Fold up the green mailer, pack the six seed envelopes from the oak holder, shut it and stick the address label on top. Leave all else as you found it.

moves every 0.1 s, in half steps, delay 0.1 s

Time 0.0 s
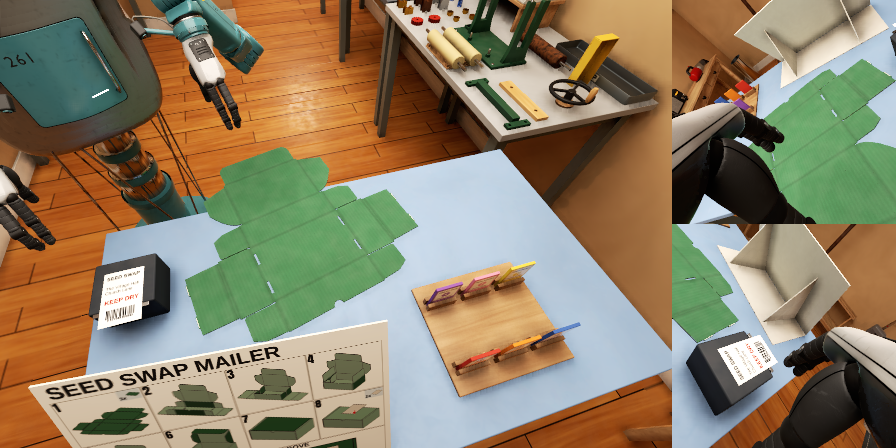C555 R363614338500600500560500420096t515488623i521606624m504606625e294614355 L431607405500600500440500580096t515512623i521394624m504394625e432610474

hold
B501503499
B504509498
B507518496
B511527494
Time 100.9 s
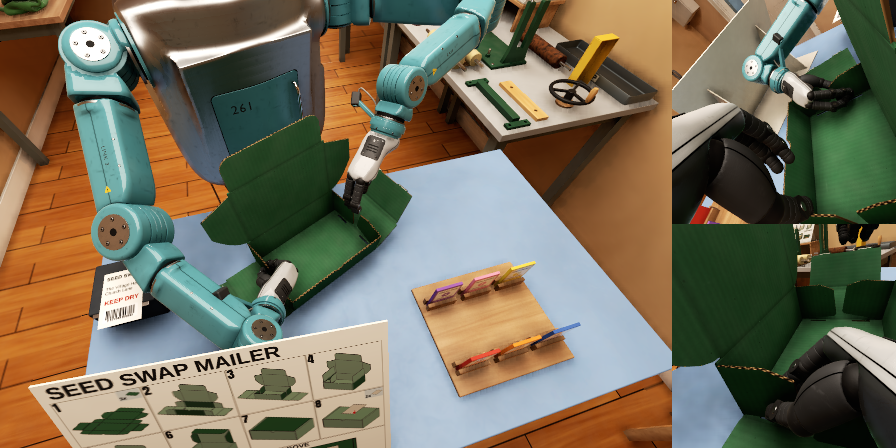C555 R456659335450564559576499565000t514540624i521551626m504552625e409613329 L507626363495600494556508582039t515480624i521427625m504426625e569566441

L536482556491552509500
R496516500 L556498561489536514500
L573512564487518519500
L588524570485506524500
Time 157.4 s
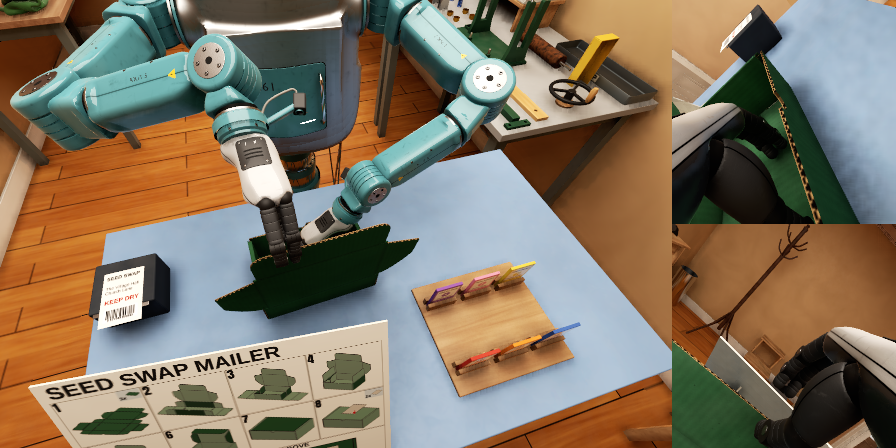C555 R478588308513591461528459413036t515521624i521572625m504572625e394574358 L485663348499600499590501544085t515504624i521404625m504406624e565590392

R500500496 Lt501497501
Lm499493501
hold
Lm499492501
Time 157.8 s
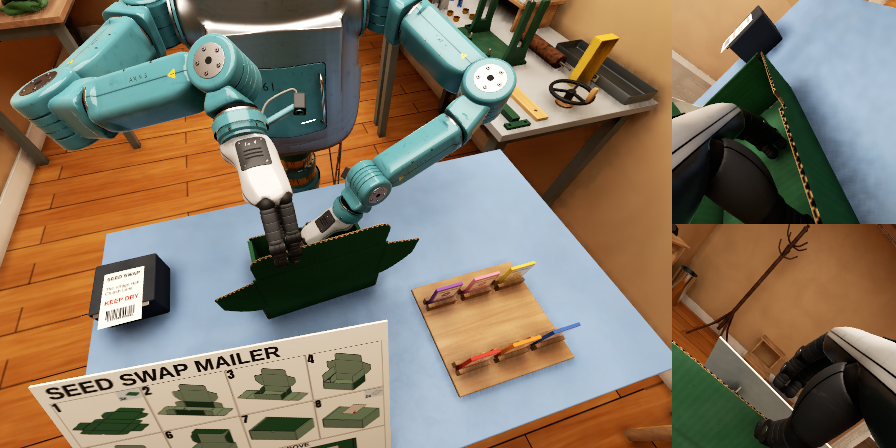C555 R478588308513591461528459413036t515521624i521572625m504572625e394574358 L485663348499600499590501544084t515503625i521404625m504405625e566590392

hold
R501512497t500501500i500499500m500499500 Lt501498500m499491501
R500530500504500500500t500506499i500497500m500498500
R498546501507500501500t500502500i500498500 Lm498491501
R498552501508500503500t500504500i500496500m500496500 Lt501498500m498490501
R499540498t500508500i500491500m500491500
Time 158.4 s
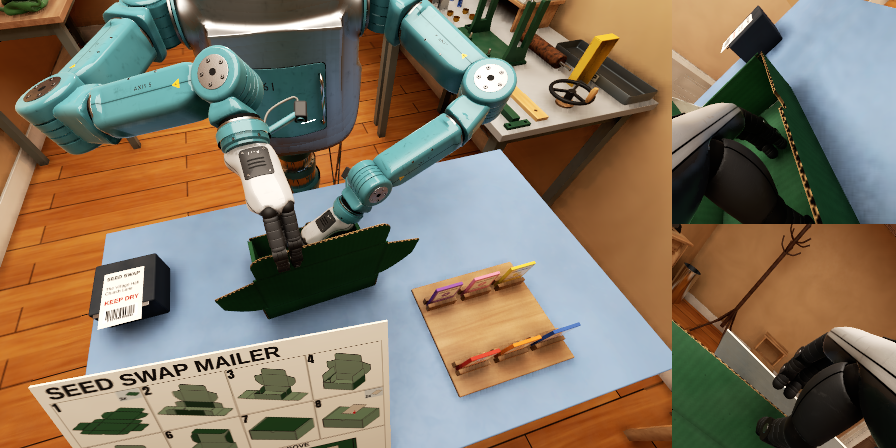C555 R478594308512593464529462412031t515524624i521570625m504570625e394578358 L485663349499600498590502544084t515503624i521404625m504405625e566590392

R501520497t500501500i500499500m500499500
Rt500509498i500494498m500497499 Lm498489500
R499502498t500502500i500497500m500497500
hold
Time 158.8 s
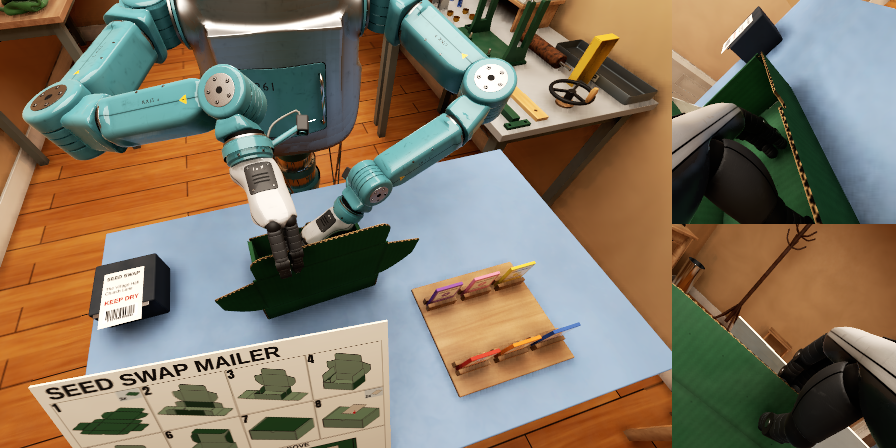C555 R478598308511593465529464412019t515531623i521564624m504566625e394579358 L485663348499600498590502544085t515503624i521404625m504403626e566590392

Rt500500501m500496501 Lt501498500
Rt500502500i500497500m500496500 Lm499493500
Rt500501500i500499500m500499500
Rt500508498i500494498m500497499 Lt501498501
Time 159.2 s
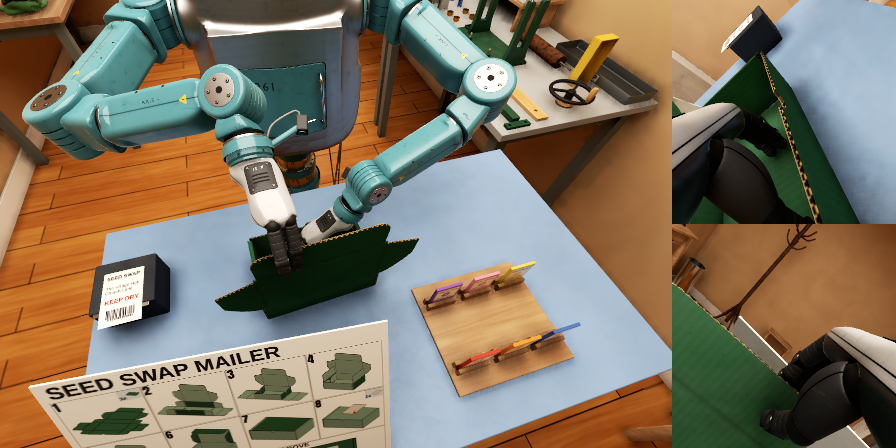C555 R478598309511593465529464412013t515532624i521561625m504560625e394579358 L485663348499600498590502544086t515503624i521404625m504401625e566590392

Rt500500501i500499500m500499500 Lm500494500
Rt500502500i500498500
Rt501508498i499495499m500496499 Lm500495501
Rt500503500i500497500m500496500 L503522503m500496501
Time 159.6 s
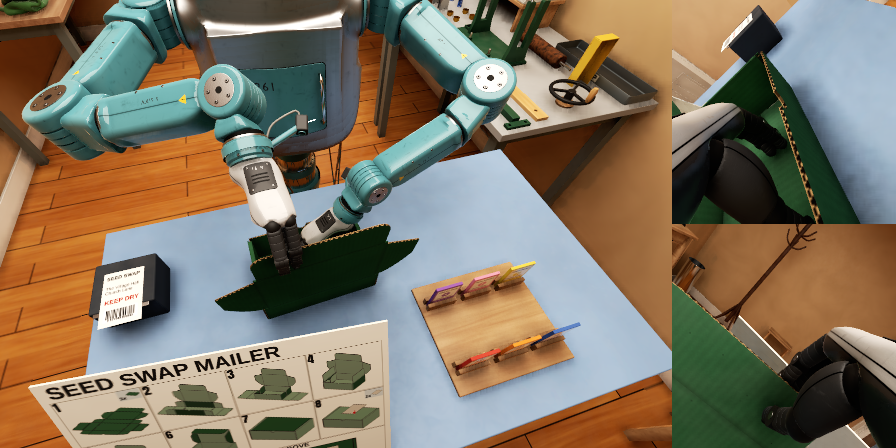C555 R478598308511593465529464412009t515535624i521558625m504559625e394579358 L485663348499600499590501544087t515504624i521404625m504401625e566590392

Rt500502501i500497501m500496500
Rt499495501i500503501m500496501 Lt501497501m500497501
Ri500503500m500495500
Rt500502500i500498500m500500499 Lm500498501
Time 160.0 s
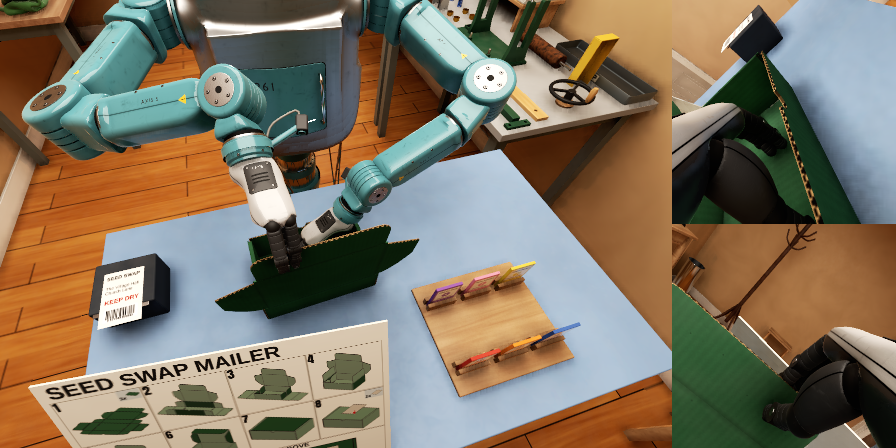C555 R478598308511593465529464412005t515536624i521557625m504554626e394579358 L485663348499600498590502544087t515504625i521404625m504401625e566590392

Rt501512497i500491498m500498498 Lt500498500
R498504505490500498500t502520493i499485495m500496497 Lt500495501i500503501m500501501
R491504519472500491500t502523491i499485493m500492496e469518505 Lt500491501i500506501m500503500
R487506534453500484500t502521491i499487494e457536511 Lt500490501
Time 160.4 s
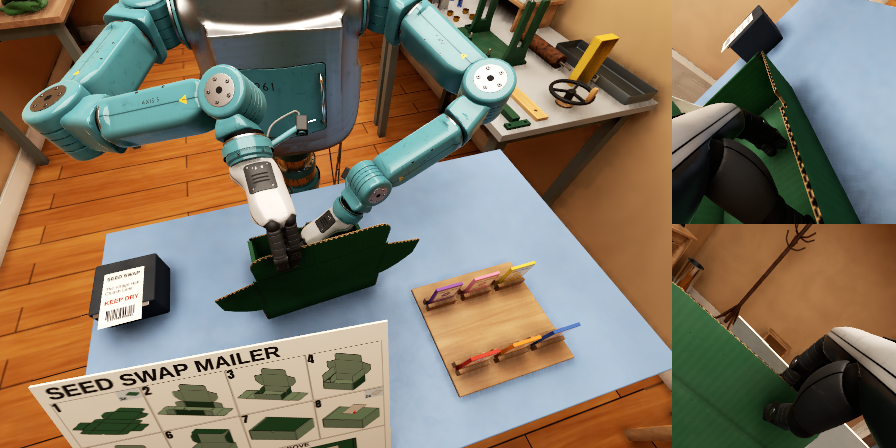C555 R477598309513591460528458414000t515539624i521553625m504554625e391581358 L485663348499600498590502544086t515504625i521405626m504401625e566590392

R484512542443500480500e459554516 Li500504500m500504500
R484518542441500481500e467564519
R486526537443500482500e477568521 Lt500491501i500502500
R489532525448500482500e486564522 Lt500493501i500501501m500503501
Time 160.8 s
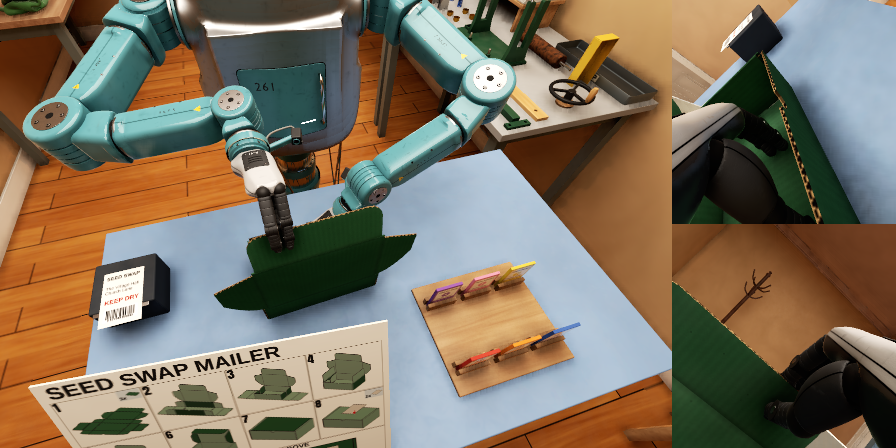C555 R475599318524566428521425438000t515540623i521553625m504553625e384593362 L485663348499600499590501544085t515504624i521407626m504401625e566590392

R495538509453500484500e496556520 Lt500494501i500500501
R500542496459500488500 Lt500496501i500499500m500502501
R503548488467500491500t502518493i499485494m501491496 Lt500496501
R504552485474500492500 Lt500493501i500501500m501503500
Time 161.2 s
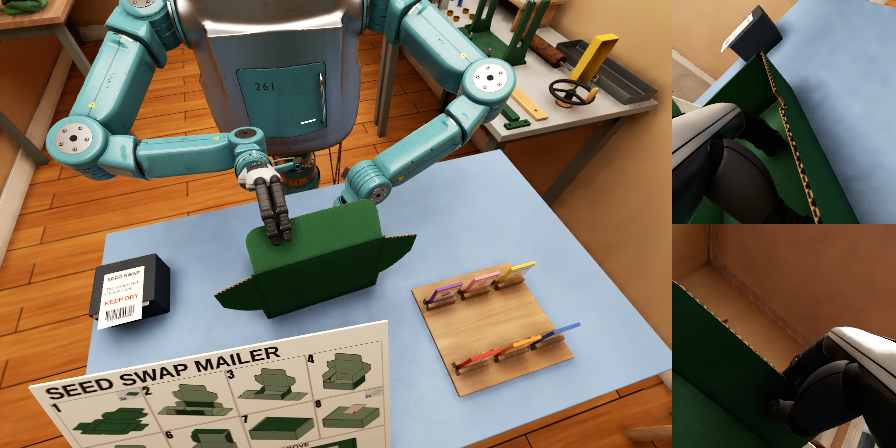C555 R474603319530536411511407466000t515542622i521554625m503555625e384603365 L485663348499600499590501544085t515504624i520406626m504401625e566590392

R504554485478500495500t501515494i498484493m501489495 Lt500492501m501504500
R506552484482500495500
R508550479488500497500t501517493e524522505 Lm500503501
R509546472493500499500e525514502 Lt501494501
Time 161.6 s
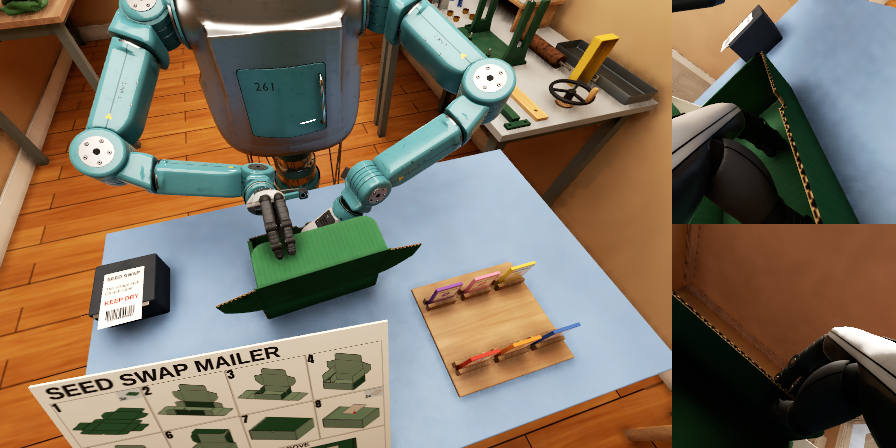C555 R475611317531519407505402482000t515540624i522553625m503554625e388609367 L485663348499600499590501544084t515504624i520406626m504403625e566590392

R510540465e524510500 Lt501495501i501500500m500501501
R510536469
R505528482
R499514503511500504500t501510496i499492497m501494497 Lt500496501
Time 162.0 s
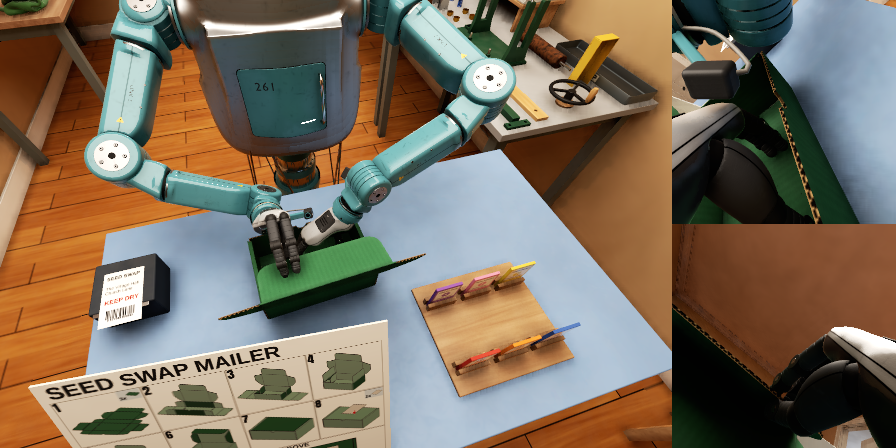C555 R477615312532514406504401487000t515540624i522554625m503555625e392610367 L485663348499600499590501544085t515504625i521406626m504403625e566590392

R493496523516500506500t500499500i500499500m500499500
R488480532523500507500i500500499m500500499
R488464532528502509500t500498500i500500499m500501499e466472493 Lt500494501
R489454525534502511500m500500499e473460488 Lt500493501i500501500m500501501
